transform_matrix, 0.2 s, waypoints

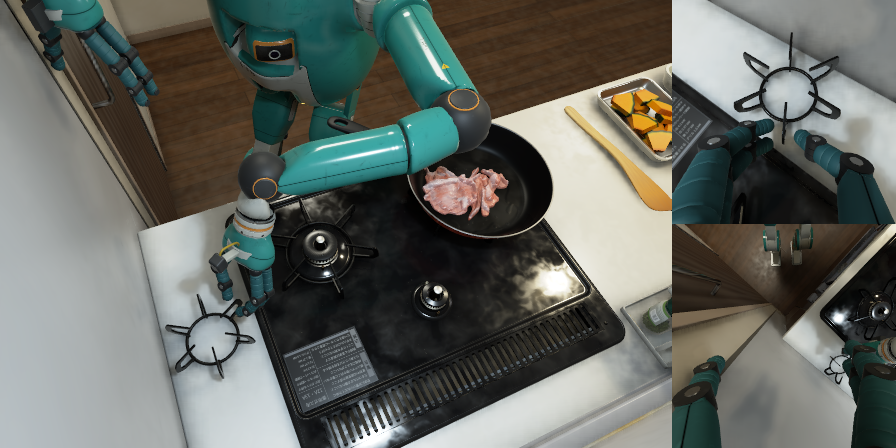R 505 -46 318, 0 0 -100, 0 100 0, 126, tips 0 -75 146, 12 74 147, -12 74 147. L 644 197 46, 50 -6 -86, -22 -97 -7, 21, tips 0 20 145, 12 -19 147, -12 -19 147. Camera 855 437 779, -48 -17 -86, -38 93 3
right matrix: -1.000 -0.001 0.000 0.505 -0.001 1.000 0.000 -0.046 0.000 0.000 -1.000 0.318; gripper: 0.126; thumb: 0.000 -0.075 0.146; index: 0.012 0.074 0.147; middle: -0.012 0.074 0.147
left matrix: 0.837 -0.221 0.501 0.644 -0.224 -0.973 -0.056 0.197 0.500 -0.065 -0.864 0.046; gripper: 0.021; thumb: 0.000 0.020 0.145; index: 0.012 -0.019 0.147; middle: -0.012 -0.019 0.147

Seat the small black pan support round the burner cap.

left matrix: 0.836 -0.222 0.502 0.645 -0.225 -0.973 -0.055 0.198 0.500 -0.067 -0.863 0.045; gripper: 0.016; thumb: 0.000 0.015 0.145; index: 0.012 -0.014 0.147; middle: -0.012 -0.013 0.147
